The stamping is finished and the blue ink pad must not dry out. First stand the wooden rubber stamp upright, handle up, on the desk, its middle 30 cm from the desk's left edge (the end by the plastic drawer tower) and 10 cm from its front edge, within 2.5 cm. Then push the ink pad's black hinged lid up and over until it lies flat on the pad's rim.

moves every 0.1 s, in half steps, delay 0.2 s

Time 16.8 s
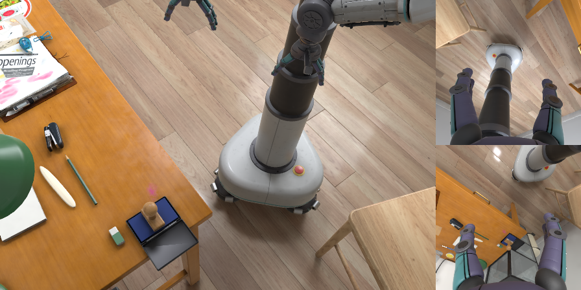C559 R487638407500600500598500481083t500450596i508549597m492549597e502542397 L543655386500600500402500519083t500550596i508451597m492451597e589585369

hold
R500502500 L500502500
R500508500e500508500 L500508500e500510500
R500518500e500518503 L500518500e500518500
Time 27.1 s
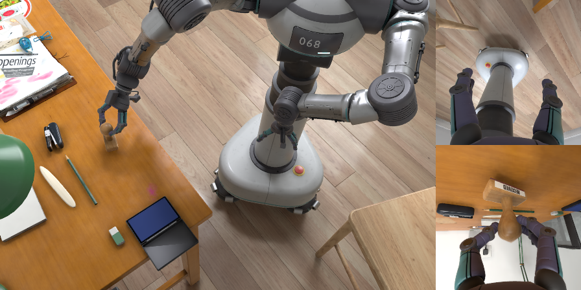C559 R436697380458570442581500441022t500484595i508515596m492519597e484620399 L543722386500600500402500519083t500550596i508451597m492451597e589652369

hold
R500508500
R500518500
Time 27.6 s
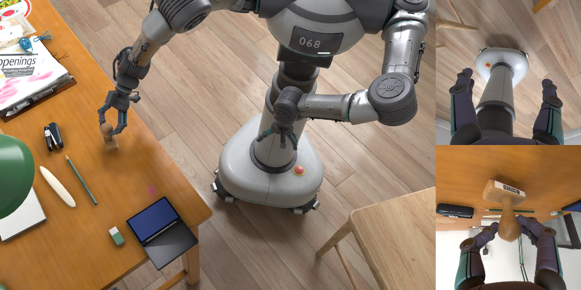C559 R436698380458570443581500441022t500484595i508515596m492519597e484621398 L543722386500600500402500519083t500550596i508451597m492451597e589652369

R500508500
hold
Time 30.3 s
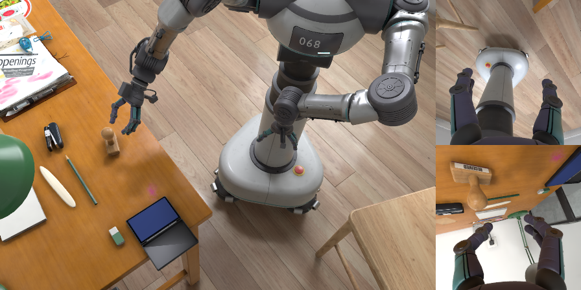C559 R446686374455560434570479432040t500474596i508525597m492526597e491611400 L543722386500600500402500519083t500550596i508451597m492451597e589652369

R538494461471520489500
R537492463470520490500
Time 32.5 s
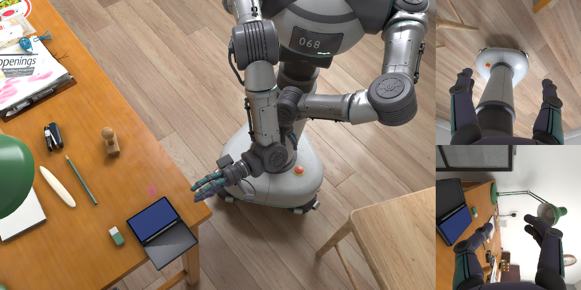C559 R492678327414507450497400491040t500474596i508525597m492526597e518632385 L543722386500600500402500519083t500550596i508451597m492451597e589652369

R516496485488508496500
hold
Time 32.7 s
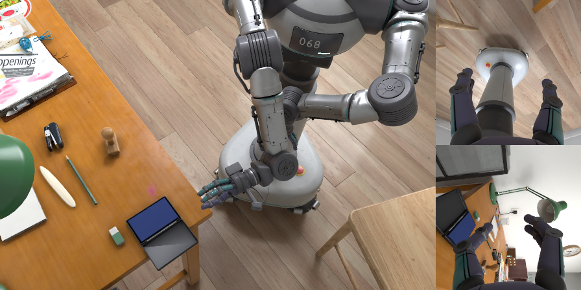C559 R495677324411505455494400500040t500474596i508525597m492526597e520638384 L543722386500600500402500519083t500550596i508451597m492451597e589652369

hold
hold
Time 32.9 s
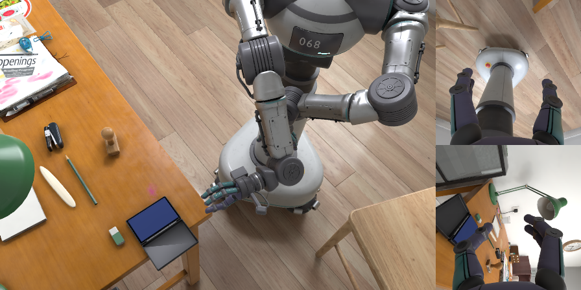C559 R497677322410505457493400504040t500474596i508525597m492526597e522641384 L543722386500600500402500519083t500550596i508451597m492451597e589652369

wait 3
R499500502
hold
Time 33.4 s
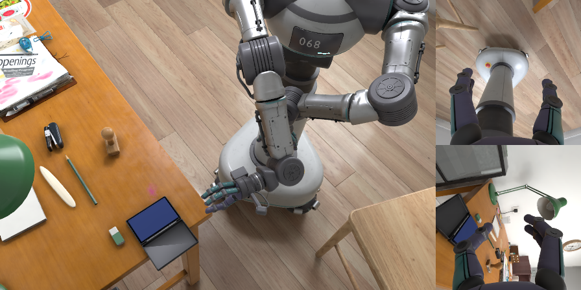C559 R497677322410505457493400504040t500474596i508525597m492526597e522641383 L543722386500600500402500519083t500550596i508451597m492451597e589652369

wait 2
R500502500 L500502500
R500512500e493514500 L500512500e500512500
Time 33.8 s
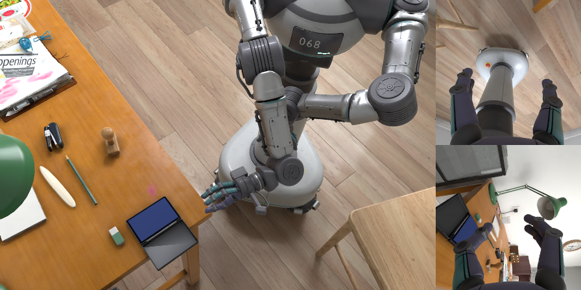C559 R496677322410505456493400504040t500474596i508525597m492526597e522641383 L543722386500600500402500519083t500550596i508451597m492451597e589652368

R500524500e493526500 L500526500e500526500
R500536500498500499500e497536500 L500536500e500536500
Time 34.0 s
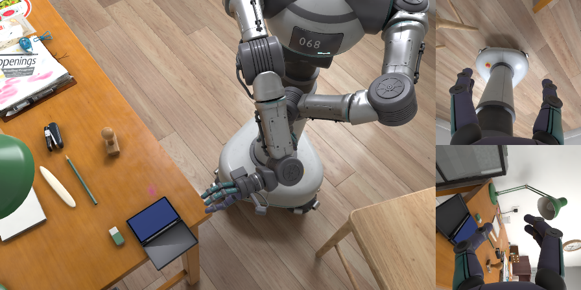C559 R496677322410505456493400504040t500474596i508525597m492526597e522641383 L543723386500600500402500519083t500550596i508451597m492451597e589652369

R500546500e500546500 L500546500e499544502
R500544500e500544500 L500544503e499542502
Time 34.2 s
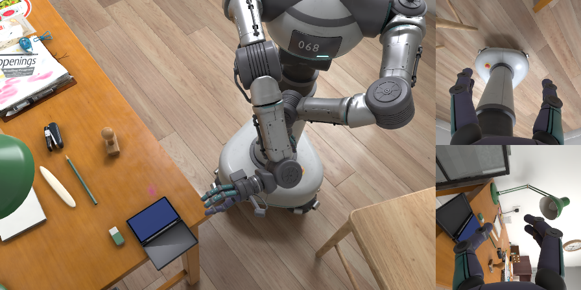C559 R496681322410505457493400504040t500474596i508525597m492526597e521644383 L543726386500600500402500519083t500550596i508451597m492451597e589655369

R500534500e502534501 L500536503e500534500
R502536501e502536501 L500538500e500536500
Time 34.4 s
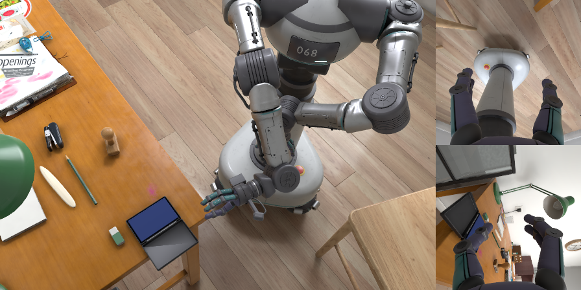C559 R496686322410505456492400504040t500474596i508525597m492526597e521650383 L543732386500600500402500519083t500550596i508451597m492451597e588660369

R502538501e500538500 L500536500e500538500
R500534500e500536500 L500534500e500534500
